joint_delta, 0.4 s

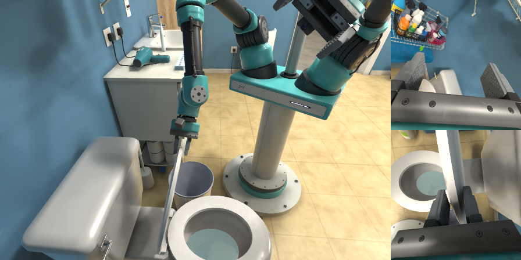R joints -9 55 103 40 -15 101, 672 -102 371, 57 21 -80, 58 -79 20, 26. L joints -18 16 114 34 -33 172, 653 188 799, 98 -7 -18, 6 -80 60, 94. Camera 1040 284 868, -60 -52 -61, -64 77 -2

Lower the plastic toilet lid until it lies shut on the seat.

R412559536566383444516 L500500500499500501500
